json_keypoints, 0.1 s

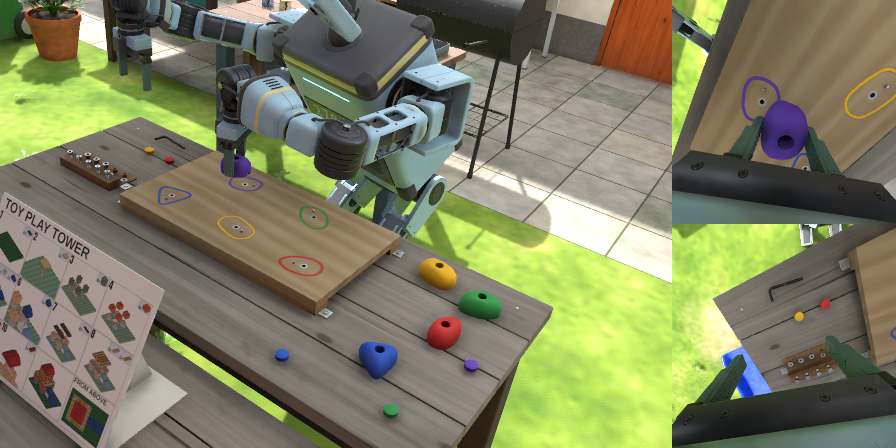R 480 -393 1000, 0 0 -100, 0 100 0, 110. L 442 -10 909, 0 -1 -100, 86 51 0, 56. Base. Camera 1291 1141 1684, -61 -58 -54, -73 68 9
{"right": {"points": [480.7, -393.3, 1120.5, 480.1, -458.4, 1000.6, 480.2, -328.4, 1000.4]}, "left": {"points": [441.7, -8.9, 1029.0, 474.5, 9.6, 909.0, 409.6, -29.1, 909.0]}, "base": [0.0, 0.0, 0.000]}

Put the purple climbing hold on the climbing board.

{"right": {"points": [480.7, -393.4, 1120.5, 480.1, -458.5, 1000.6, 480.2, -328.5, 1000.4]}, "left": {"points": [434.6, -11.7, 1023.7, 463.7, 4.6, 903.7, 406.2, -29.6, 903.8]}}
